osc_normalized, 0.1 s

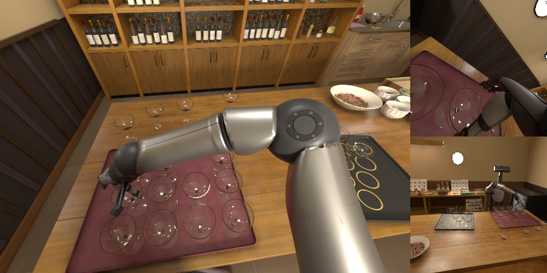R 298 274 1061, 0 0 -100, 16 99 0, 81, tips 12 -18 99, 17 96 101, 3 98 101, -10 98 97. Base. Camera 131 10 1498, 68 9 -72, 13 -99 0

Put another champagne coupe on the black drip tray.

[-0.007, 0.002, -0.056, 0.000, 0.000, 0.000, -1.00, 0.000, 0.000, 0.000, 0.000, 0.000, 0.000, 0.000, 0.000, 0.000, 0.000, 0.000, 0.000, 0.000, 0.000, 0.000]
